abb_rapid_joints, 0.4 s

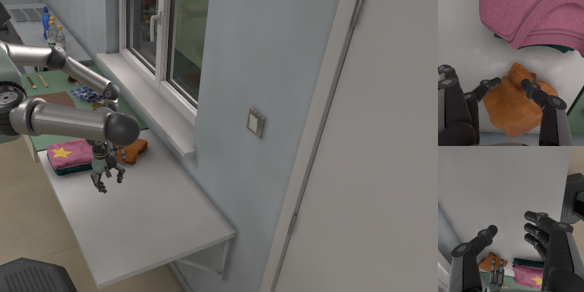R joints 101 52 -123 139 -67 -25 0, 381 -237 964, 21 -2 -98, -97 14 -21, 47, tips 0 -34 145, 23 32 147, 0 31 147, -23 32 147. L joints 74 23 -103 74 -67 -9 46, 558 143 825, 1 0 -100, 8 100 0, 35, tips 0 27 145, 23 -98 134, 0 -25 146, -23 -101 131. Torso joints 833. Base. Camera -156 -1453 2049, 55 63 -55, 80 -59 12
T_ROB_R: MoveAbsJ [101.3,52.2,-123.3,138.7,-67.4,-25.3,0.1], vmax, fine, tool0;
T_ROB_R: g_MoveTo 47.3;
T_ROB_R: Set_thumb [0.0,-33.6,144.8];
T_ROB_R: Set_index [23.0,31.8,146.6];
T_ROB_R: Set_middle [0.0,31.4,146.5];
T_ROB_R: Set_ring [-23.0,31.8,146.5];
T_ROB_L: MoveAbsJ [73.9,22.8,-103.3,73.6,-66.7,-9.4,46.1], vmax, fine, tool0;
T_ROB_L: g_MoveTo 34.6;
T_ROB_L: Set_thumb [0.0,27.0,145.1];
T_ROB_L: Set_index [23.0,-97.5,133.6];
T_ROB_L: Set_middle [0.0,-25.3,146.3];
T_ROB_L: Set_ring [-23.0,-100.6,131.0];
Set_torso [833.3];
Set_base [0.0,0.0,0.0];

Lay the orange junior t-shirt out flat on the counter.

T_ROB_R: g_MoveTo 47.5;
T_ROB_R: Set_thumb [0.0,-34.0,144.5];
T_ROB_R: Set_index [23.0,32.1,146.6];
T_ROB_R: Set_middle [0.0,31.3,146.6];
T_ROB_R: Set_ring [-23.0,32.2,146.5];
T_ROB_L: MoveAbsJ [73.9,23.0,-103.8,73.4,-66.2,-9.1,44.2], vmax, fine, tool0;
T_ROB_L: g_MoveTo 28.2;
T_ROB_L: Set_thumb [0.0,23.0,144.1];
T_ROB_L: Set_index [23.0,-101.6,129.5];
T_ROB_L: Set_middle [0.0,-19.3,145.3];
T_ROB_L: Set_ring [-23.0,-102.5,129.2];
Set_base [0.1,-0.1,0.0];
